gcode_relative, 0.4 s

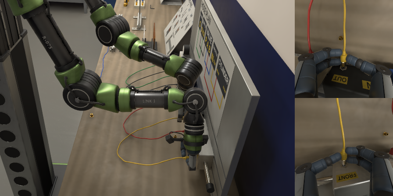R 574 -295 78, 0 21 -98, -8 97 21, 7, tips 0 -13 128, 12 11 130, -12 11 130. L 574 -82 77, 0 -20 -98, 6 98 -20, 7, tips 0 12 128, 12 -11 130, -12 -12 130. Base. Camera 403 -996 826, 3 81 -58, 100 0 5

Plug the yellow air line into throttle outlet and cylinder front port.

T1 G91 G1 X6.8 Y-0.3 Z0.8 A-0.1 B-0.4 C0.5 S0.0
T1 M100 (thumb) 0.0 2.2 -1.6
T1 M100 (index) 0.0 -1.5 -1.0
T1 M100 (middle) 0.0 -1.6 -1.5
T2 G91 G1 X6.3 Y0.4 Z1.1 A-0.1 B0.3 C0.0 S0.0
T2 M100 (thumb) 0.0 -2.1 -2.0
T2 M100 (index) 0.0 2.0 -1.5
T2 M100 (middle) 0.0 2.8 -1.6
